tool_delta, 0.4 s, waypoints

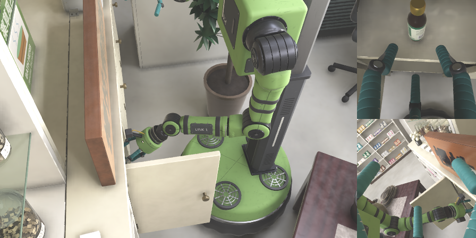R -99 619 913, -15 7 -99, -99 2 15, 102. L -197 1142 718, -75 64 -14, -48 -38 79, 61. Camera 1763, 0 79 61, 100 0 0

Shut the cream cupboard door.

R500500500500500500501 L492494474498505500500
